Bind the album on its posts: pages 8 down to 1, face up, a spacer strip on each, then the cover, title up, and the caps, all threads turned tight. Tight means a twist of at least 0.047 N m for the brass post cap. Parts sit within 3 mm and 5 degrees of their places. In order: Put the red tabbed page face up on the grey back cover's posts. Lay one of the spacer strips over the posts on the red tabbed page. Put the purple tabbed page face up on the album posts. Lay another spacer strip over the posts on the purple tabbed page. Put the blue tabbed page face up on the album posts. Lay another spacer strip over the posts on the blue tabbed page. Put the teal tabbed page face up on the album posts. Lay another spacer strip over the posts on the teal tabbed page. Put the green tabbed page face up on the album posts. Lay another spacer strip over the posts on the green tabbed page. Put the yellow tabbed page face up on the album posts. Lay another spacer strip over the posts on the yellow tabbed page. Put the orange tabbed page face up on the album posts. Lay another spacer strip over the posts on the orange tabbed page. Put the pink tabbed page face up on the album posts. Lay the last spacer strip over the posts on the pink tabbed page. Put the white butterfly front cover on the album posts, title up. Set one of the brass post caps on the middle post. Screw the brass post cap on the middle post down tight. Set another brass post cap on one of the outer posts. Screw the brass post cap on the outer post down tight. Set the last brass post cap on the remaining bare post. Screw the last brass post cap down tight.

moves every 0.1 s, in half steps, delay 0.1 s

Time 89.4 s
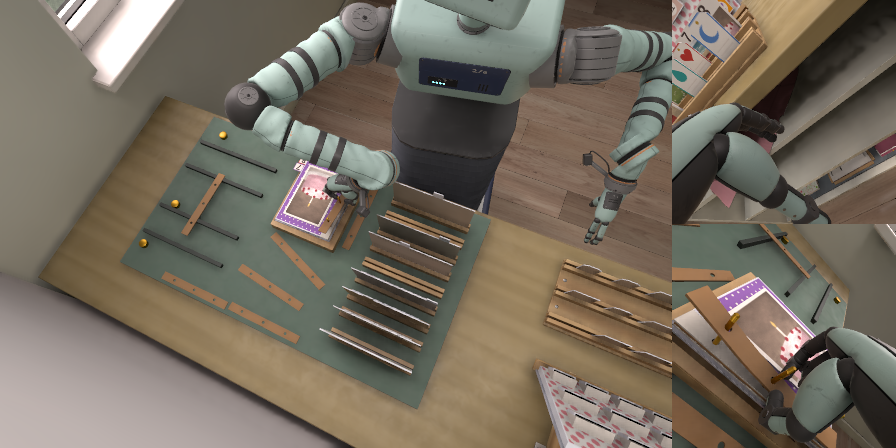C567 R482751370502600493410505544008t515524590i515552591m505538554e441682392 L634777361500600501526499597081t513510603i518411604m503410605e674730449

hold
hold
R500498500500498500500t498503499
R502500501
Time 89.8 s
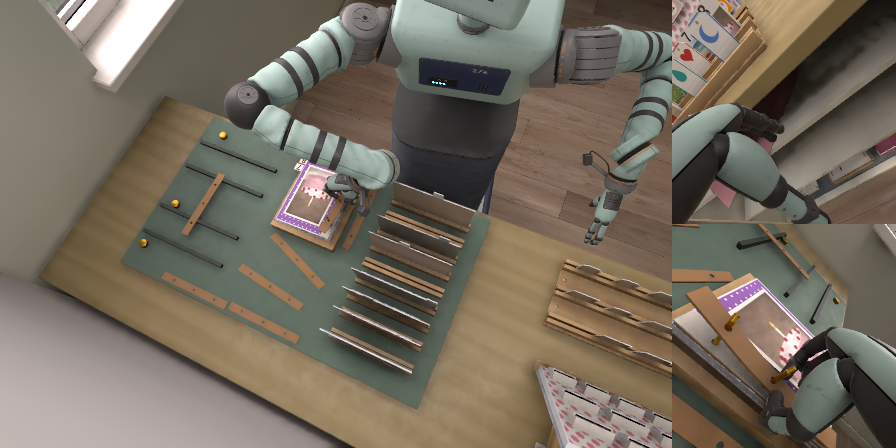C567 R482751370502600493410505544008t515524591i515552591m505538554e441682392 L634777361500600501526499597081t513510603i518411604m503410605e674730449

R501502503500498500500
R501504503
R499506502500498500500t501503499i500497500
R499504502
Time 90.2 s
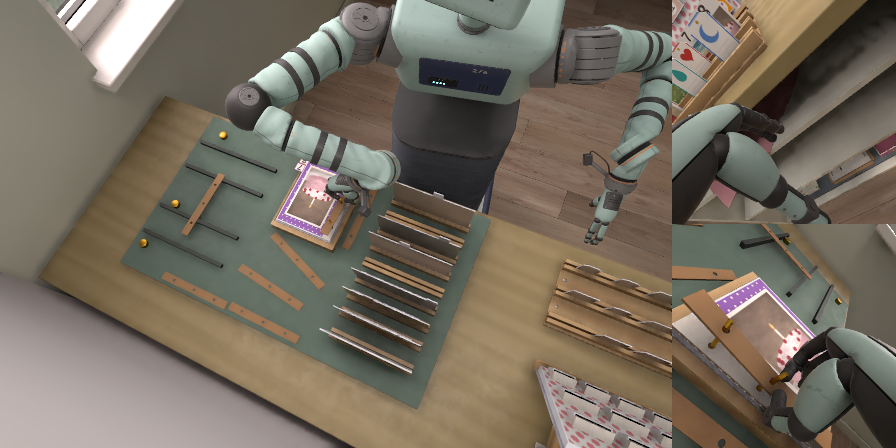C567 R482752370502600493410504542003t513527590i516548589m505538554e442682392 L634777361500600501526499597081t513510603i518411604m503410605e674730449

Rt501503501i500498502m500499508
Rt501503501i500498502
Rt500503501i500497502
R499498502t500504500i500497501
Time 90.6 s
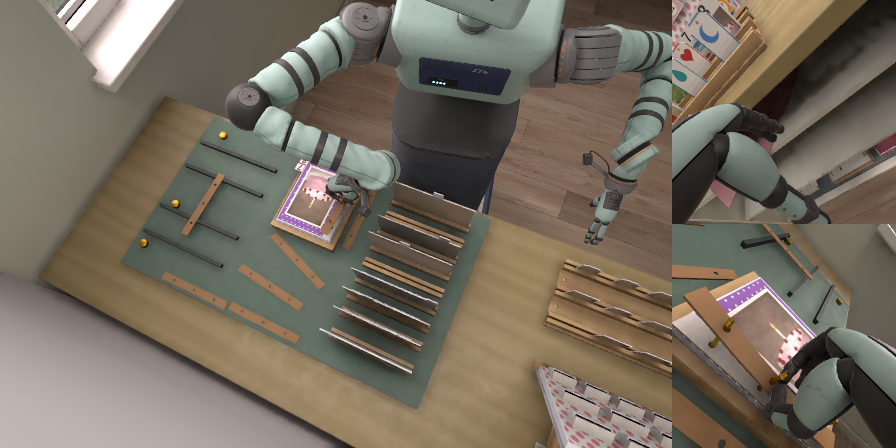C567 R482752370502600493409504542000t515530590i516546591m505536561e442683392 L634777361500600501526499597081t513510603i518411604m503410605e674730449

Rt500504500i500497500
Rt500504500m500500501
Rt500504500
Rt500500499
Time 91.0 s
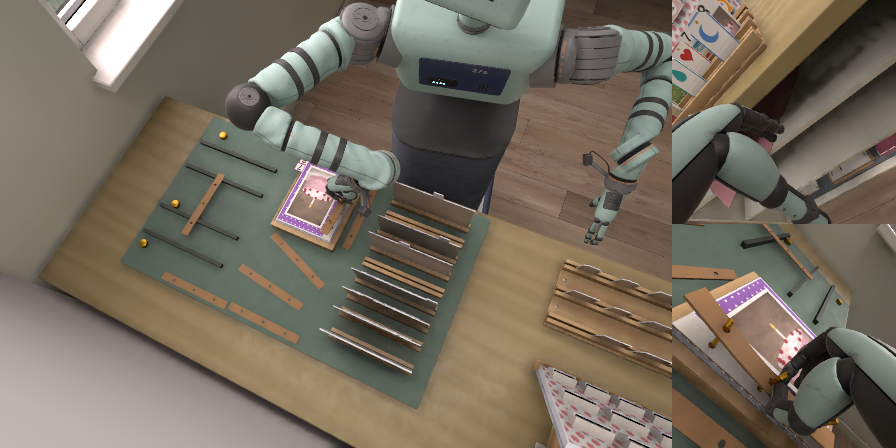C567 R482752370502600493409504542000t514533591i516544591m505536562e442683392 L634777361500600501526499597081t513510603i518411604m503410605e674730449

Rt501503498i501497498m500500499
R499496502i501496498m500500497
R501490503
R501482503m500500497
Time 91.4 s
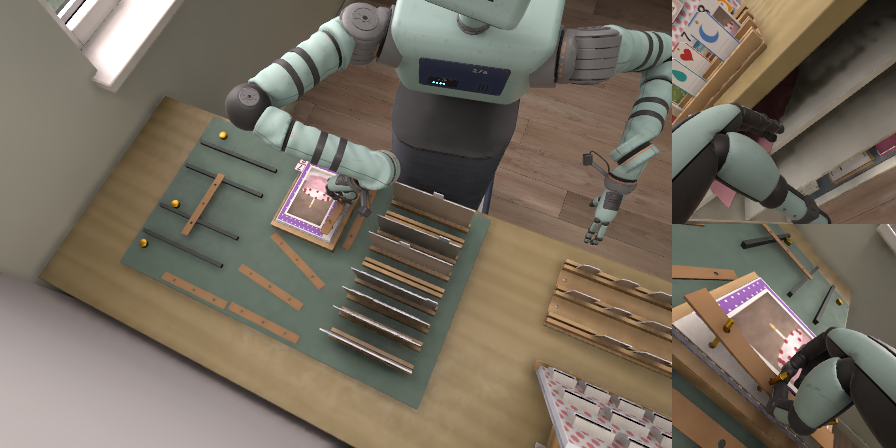C567 R482752370502600494409504542000t515534590i517542591m505536560e442683392 L634777361500600501526499597081t513510603i518411604m503410605e674730449

R499474502t500502499i500498499m500500497
R496466495
R491466485501500498500
R484474469502500494500
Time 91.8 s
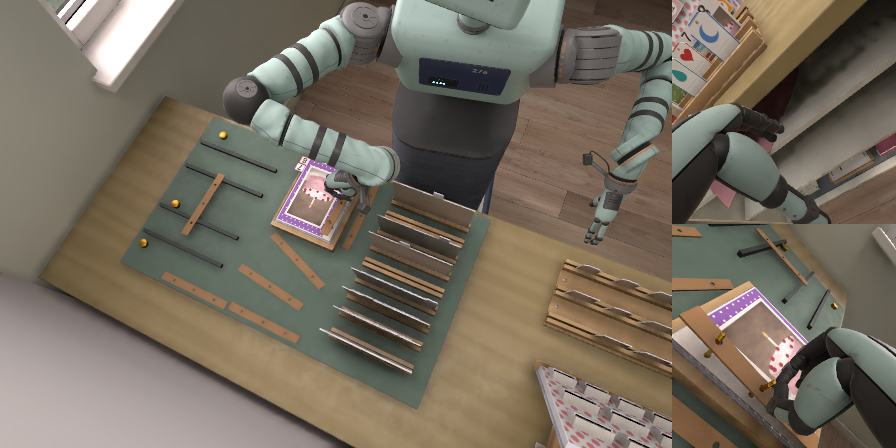C567 R481746370502600494409505542000t514534590i516542591m506536557e441679393 L634777361500600501526499597081t513510603i518411604m503410605e674730449

R478484453501500491500i500498499
R471496441500500493500
R468508435502500494500
R468518435502500494500t512502503i501497499m500501499
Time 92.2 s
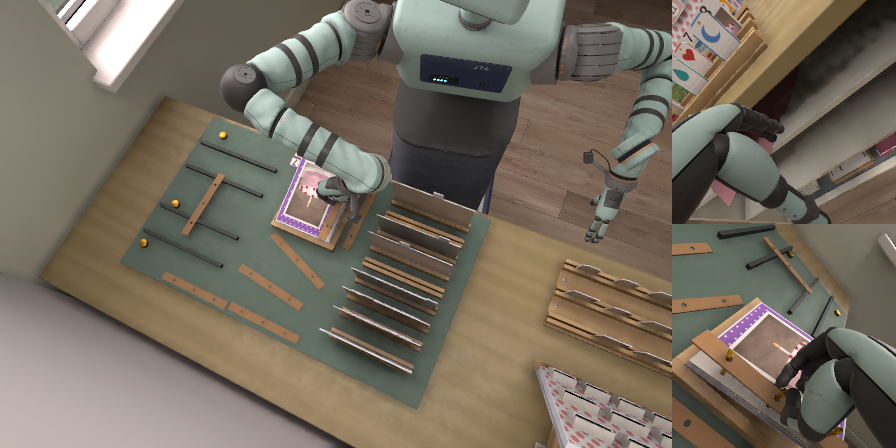C567 R478741362507600495410509542000t502535585i516541591m506536557e441675395 L635777362499600500526500597081t513510603i518411604m503410605e674731448

R467528439
R492512490503500499500t512500506m500501498
R490508489501500498500
hold
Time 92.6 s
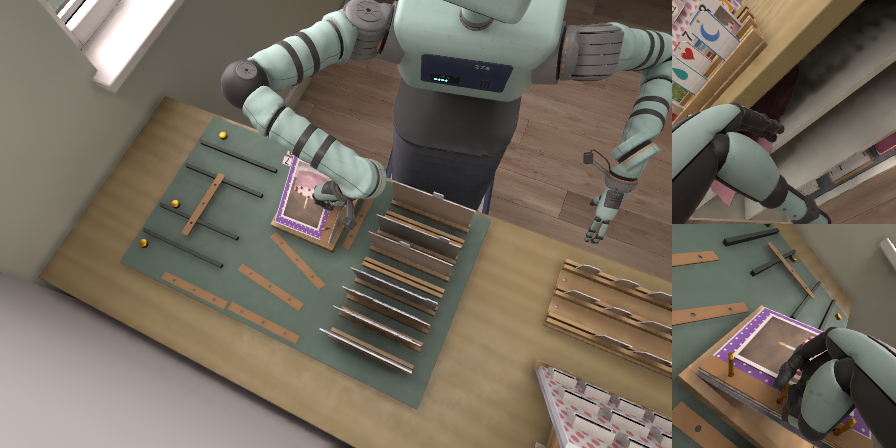C567 R477739359509600496410510543000t504537583i517539590m506537555e441674395 L635777361500600500526500597081t513510603i518411604m503410605e674731448

hold
hold
R494514491
R494512491
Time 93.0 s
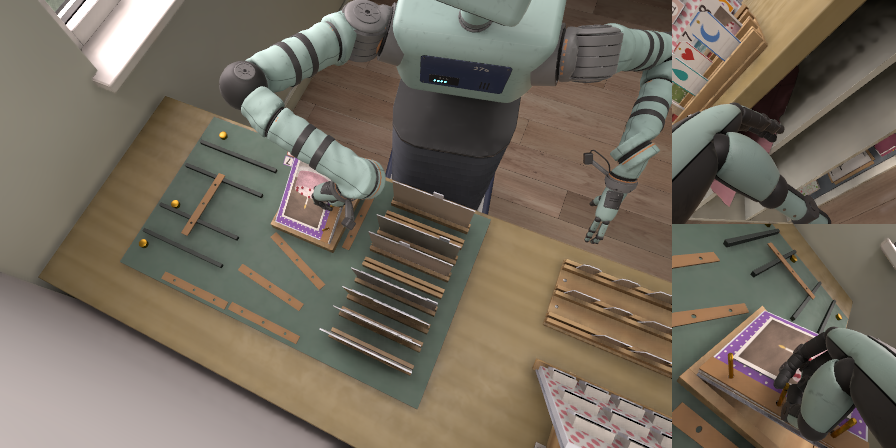C567 R477739359509599496410510543000t505537584i517540590m506538554e441673395 L635777361500600500526500597081t513510603i518411604m503410605e674731448

R494510494
hold
R496508495
R495508497 L498498499
R497506498
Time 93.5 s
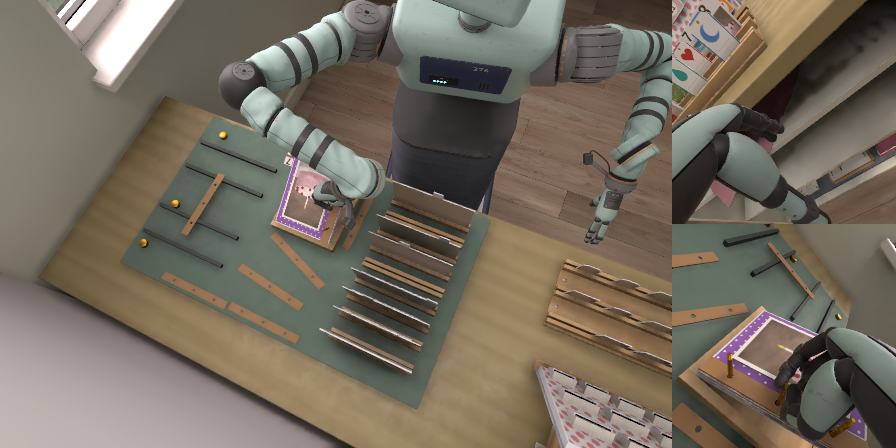C567 R477738359509599496410510543000t505537585i517540591m506538554e441673396 L634777361500600500526500597081t513510603i518411604m503410605e674731448

R497504498i500498498
R497504498t510500504
R497504501
Rt509500503
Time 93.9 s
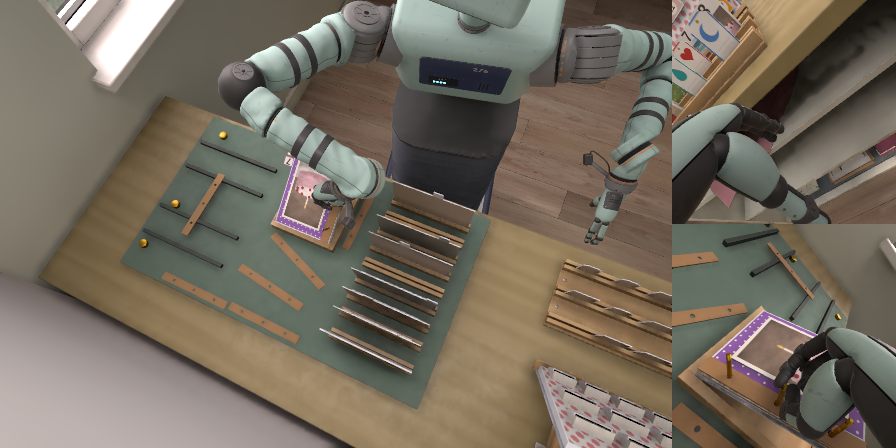C567 R477738359509599496410510543000t506537586i517541591m506538554e441673396 L634777361500600501526500597081t513510603i518411604m503410605e674731448

hold
R499506497499500502500
R500506500497500501500
R499508502496500502500
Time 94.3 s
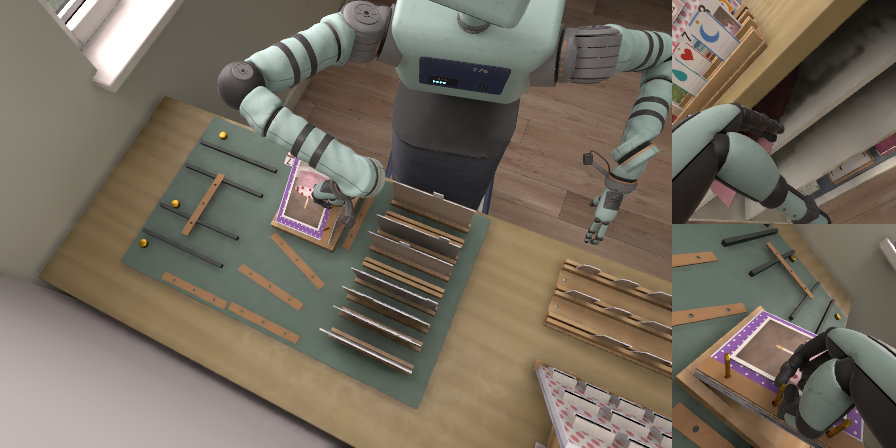C567 R477738360509599496410510543000t506537586i517542592m506538554e441673396 L634777361500600501526500597081t513510603i518411604m503410605e674730448

R501508503495500504500
R502510504493500503500
R501510506493500503500
R501510506493500503500
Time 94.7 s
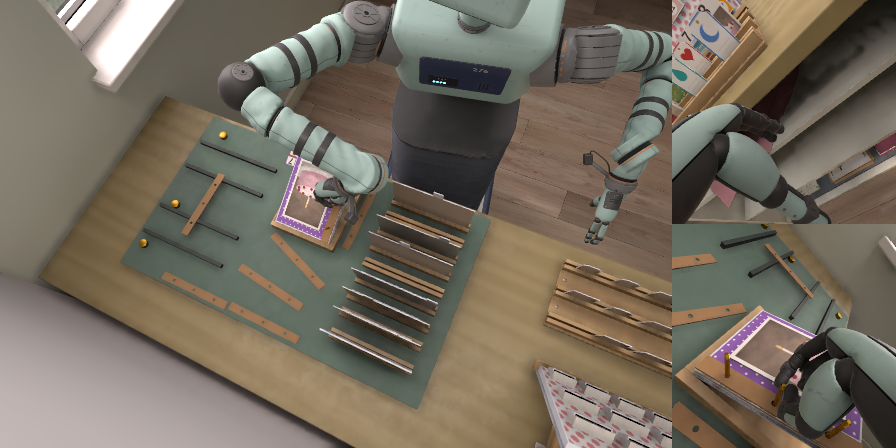C567 R478739361507599492410510542000t506537587i517542592m506538554e440673396 L634777361500600501526500597081t513510603i518411604m503410605e674730448

R503510507492500502500
R503512507491500504500
R502512508492500505500
R502512508492500505500
